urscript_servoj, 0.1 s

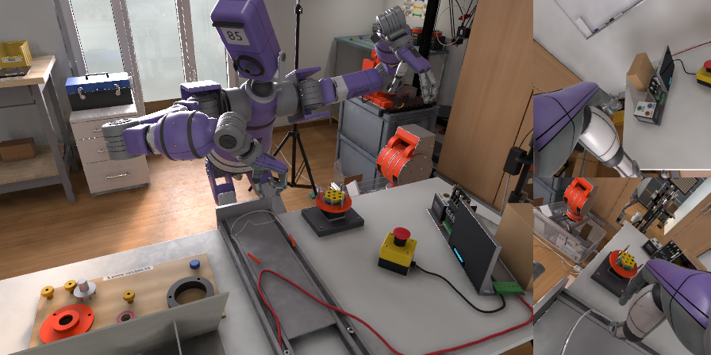R joints 133 59 -85 115 116 -67 -34, 447 -121 154, 4 -2 -100, 4 100 -1, 17, tips 15 24 124, 15 68 125, 6 43 74, -10 40 66. L joints 153 82 -62 119 89 -115 51, 380 372 335, 0 0 -100, -94 -34 0, 96, tips 15 12 123, 21 -106 124, 4 -106 125, -13 -107 122. Torso joints 295. Base. Camera 1212 -469 688, -79 35 -50, 41 91 -1
servoj([2.3126, 1.0279, -1.4849, 2.0080, 2.0261, -1.1660, -0.5886]) # right
rq_move(211) # right
set_thumb([0.015, 0.024, 0.124]) # right
set_index([0.015, 0.068, 0.125]) # right
set_middle([0.006, 0.043, 0.074]) # right
set_ring([-0.010, 0.040, 0.066]) # right
servoj([2.6626, 1.4304, -1.0852, 2.0794, 1.5600, -2.0122, 0.8875]) # left
rq_move(0) # left
set_thumb([0.015, 0.012, 0.123]) # left
set_index([0.021, -0.106, 0.124]) # left
set_middle([0.004, -0.106, 0.125]) # left
set_ring([-0.013, -0.107, 0.122]) # left
set_torso([0.295])
set_base([0.000, 0.000, 0.0000])

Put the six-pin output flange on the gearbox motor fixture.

servoj([2.3347, 1.2374, -1.4950, 2.0670, 1.9462, -1.1514, -0.4209]) # right
rq_move(205) # right
set_thumb([0.015, 0.023, 0.124]) # right
set_index([0.016, 0.069, 0.126]) # right
servoj([2.6621, 1.4300, -1.0857, 2.0796, 1.5585, -2.0126, 0.8870]) # left
set_base([0.000, 0.000, 0.0001])
